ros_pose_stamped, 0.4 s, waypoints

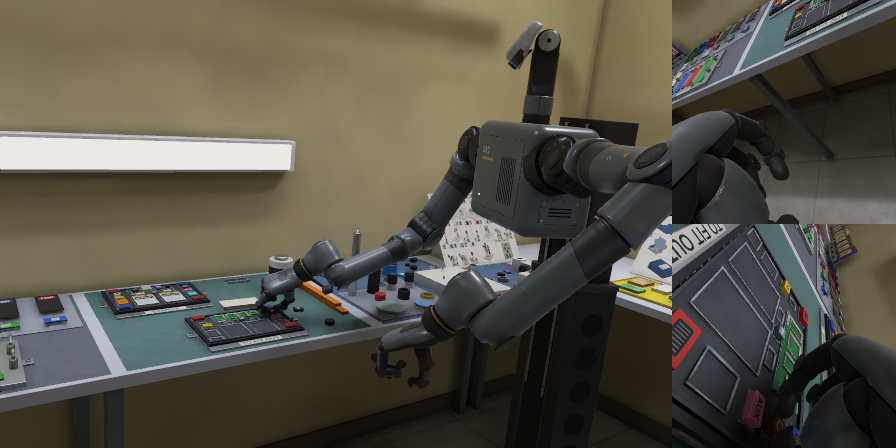R 623 -227 19, 19 -40 -90, 97 21 11, 3, tips 17 31 107, 25 55 109, 6 45 63, -14 42 56. L 438 339 100, 1 0 -100, -84 55 -1, 16, tips 17 -24 108, 26 -69 109, 6 -44 75, -13 -40 66. Base. Camera 766 1242 588, -20 -96 -21, -98 19 8
right_pose: {position: {x: 0.6234, y: -0.2273, z: 0.0193}, orientation: {x: 0.623, y: 0.750, z: -0.095, w: 0.203}}
right_gripper: {position: 0.0026}
right_thumb: {thumb_x: 0.0167, thumb_y: 0.0311, thumb_z: 0.1074}
right_index: {index_x: 0.0247, index_y: 0.0553, index_z: 0.1086}
right_middle: {middle_x: 0.0056, middle_y: 0.0450, middle_z: 0.0633}
right_ring: {ring_x: -0.0135, ring_y: 0.0424, ring_z: 0.0564}
left_pose: {position: {x: 0.4383, y: 0.3394, z: 0.0999}, orientation: {x: -0.477, y: 0.879, z: -0.003, w: 0.003}}
left_gripper: {position: 0.0163}
left_thumb: {thumb_x: 0.0173, thumb_y: -0.0236, thumb_z: 0.1076}
left_index: {index_x: 0.0260, index_y: -0.0689, index_z: 0.1091}
left_middle: {middle_x: 0.0056, middle_y: -0.0439, middle_z: 0.0748}
left_ring: {ring_x: -0.0131, ring_y: -0.0400, ring_z: 0.0663}
base: {forward: 0.0000, left: 0.0000, turn_left: 0.000}

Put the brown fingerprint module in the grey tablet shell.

right_pose: {position: {x: 0.6237, y: -0.2275, z: 0.0183}, orientation: {x: 0.621, y: 0.751, z: -0.095, w: 0.203}}
right_gripper: {position: 0.0070}
right_thumb: {thumb_x: 0.0169, thumb_y: 0.0277, thumb_z: 0.1074}
right_index: {index_x: 0.0247, index_y: 0.0584, index_z: 0.1086}
right_ring: {ring_x: -0.0134, ring_y: 0.0425, ring_z: 0.0563}
left_pose: {position: {x: 0.4385, y: 0.3392, z: 0.0998}, orientation: {x: -0.477, y: 0.879, z: -0.003, w: 0.003}}
left_thumb: {thumb_x: 0.0174, thumb_y: -0.0231, thumb_z: 0.1076}
left_index: {index_x: 0.0258, index_y: -0.0694, index_z: 0.1085}
left_middle: {middle_x: 0.0056, middle_y: -0.0438, middle_z: 0.0743}
left_ring: {ring_x: -0.0133, ring_y: -0.0401, ring_z: 0.0659}
base: {forward: 0.0001, left: 0.0000, turn_left: 0.000}
